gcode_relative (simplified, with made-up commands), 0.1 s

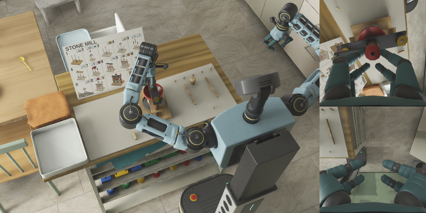R 408 -358 298, 0 0 -100, 1 -100 0, 34, tips 19 -25 109, 19 25 110, -19 25 109, -19 -26 110. L 490 273 226, 0 0 -100, -93 35 0, 28, tips 19 22 131, 19 -22 131, -19 -14 129, -19 14 129. Base. Camera -533 636 1649, 51 -21 -83, -37 -93 1

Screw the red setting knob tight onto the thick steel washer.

T2 G91 G1 X-3.3 Y0.7 Z0.1 A0.0 B-0.3 C10.9 S31.7
T2 M100 (thumb) -0.8 2.4 0.1
T2 M100 (index) 0.0 -2.2 0.0
T2 M100 (middle) 0.0 -1.8 0.6
T2 M100 (ring) 0.0 1.7 0.5
